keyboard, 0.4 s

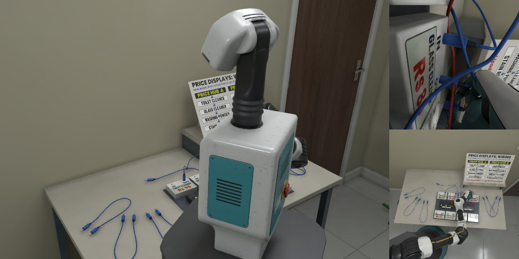R 214 841 1509, 62 49 61, -68 -5 74, 0, tips 16 36 106, 19 56 108, 7 45 64, -10 43 57, -22 42 52. Base. Camera 899, 1 42 91, 100 -2 0

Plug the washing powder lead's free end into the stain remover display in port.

> f10 s2 i1 j1 thumb 0 0 -1 index 1 -1 -1 middle 0 0 -1 ring 0 0 -1 little 0 0 -1
